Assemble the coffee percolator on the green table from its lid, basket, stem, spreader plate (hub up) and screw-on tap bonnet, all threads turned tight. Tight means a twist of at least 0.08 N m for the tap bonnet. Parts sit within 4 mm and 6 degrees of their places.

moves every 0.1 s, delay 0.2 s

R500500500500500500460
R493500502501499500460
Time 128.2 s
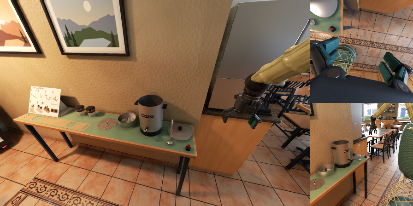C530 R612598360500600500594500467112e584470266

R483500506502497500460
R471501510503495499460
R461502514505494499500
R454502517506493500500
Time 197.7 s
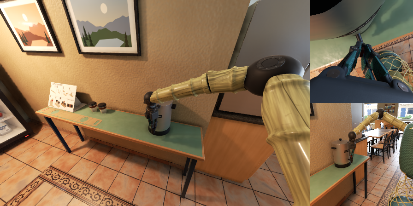C530 R497633396504599513537511408013e582522325

R500499501502530504500
hold
R500500500500501500500
R500501500500496499500
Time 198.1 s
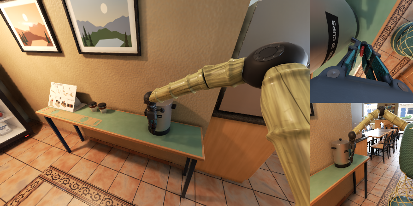C530 R497633396504599513482514403029e577517323

R500501499499478497500e509509504
R500500499498459495500e516517507
R501500500497451493500e517519507
R500500500497449493500
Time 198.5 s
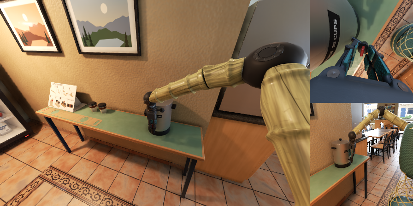C530 R497633396504599513505513401029e581521324

R499500500498449493500e514518506
R499500500498449493500
R501500500497449493500e512517505
R500500500497449493500
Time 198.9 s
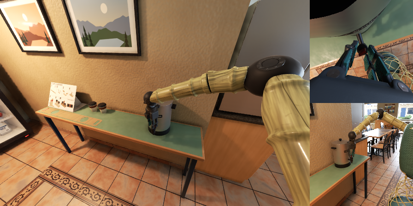C530 R497633396505599513573506432029e587528327

R499500500497449493500e510516505
R499500500498448493500
R500500500498449494500e510515504
R501500500497449493500
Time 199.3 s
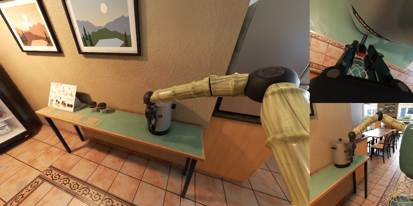C530 R497633396505599513600495503029e591535329

R500500500497449493500e507514503
R499500500498449493500
R500500500498449493500e506512503
R500500500498452494484
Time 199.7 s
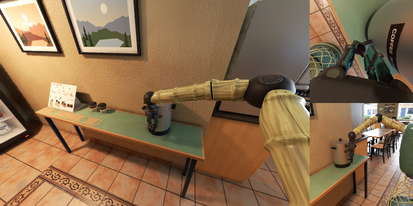C530 R497633396505599513568487572029e594540330

R500502499498470496500
R500501500500493499500e501504501
R500501500501520503500
R500501500502541506500e496492498
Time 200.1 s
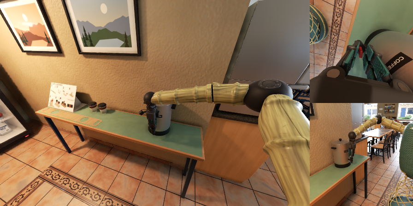C530 R497634396505599513519486597012e595544331

R500500500502550506500e494490498
R500499500502552506500e494490498
R500499500503552507500
R499499500503551507500e494486496
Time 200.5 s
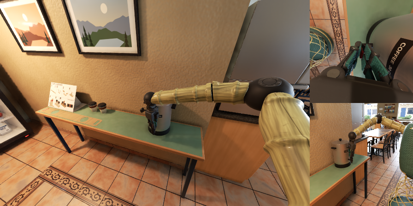C530 R497633396505599513571488569013e594540330

R499499499502551507500e493488497
R499500499502551507500e492487497
R500500500503551506500e491486496
R500500500503551506500
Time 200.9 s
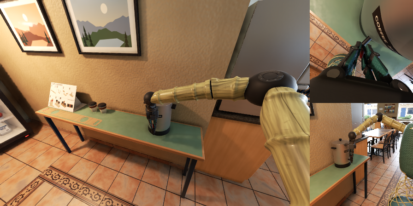C530 R497633396504599513600496498013e590534328

R499499500502552507500e489484495
R499499500502552507500e490486496
R500499500503551507500
R500499500503551507500e487483494
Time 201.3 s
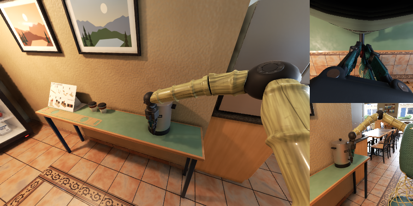C530 R497634396505599513570506428013e585527327

R499499500503551507500
R499500500502547507515e485484494
R500499500501530504500
hold
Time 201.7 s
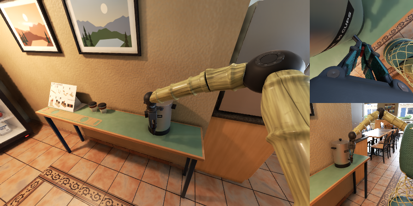C530 R497634396504599513500513401013e579519324

hold
R500500500
hold
hold
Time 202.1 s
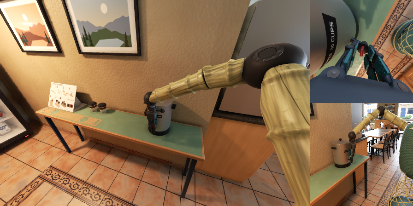C530 R497634396504599513482513403028e578518323

R500500500499478497500e509509503
R500500500498457494500e516517506
R500501500498450493500e517519507
R500500500498449494500
R499500500497448493500e514517506
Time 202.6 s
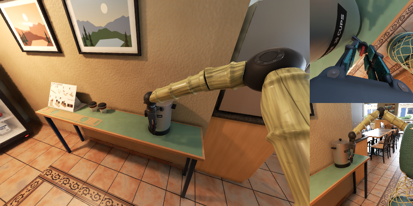C530 R497633396505599513523511403028e583524325

R500500500497449493500e513518506
R500501500498449493500e512517505
R500500500498449493500
R500500499497449493500e509515504
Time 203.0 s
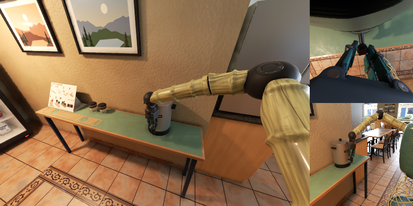C530 R497634396504599513585503448028e589532328

R500499500497449493500
R500501501498449493500e508515504
R500500500498449493500
R500501499497449493500e507513503
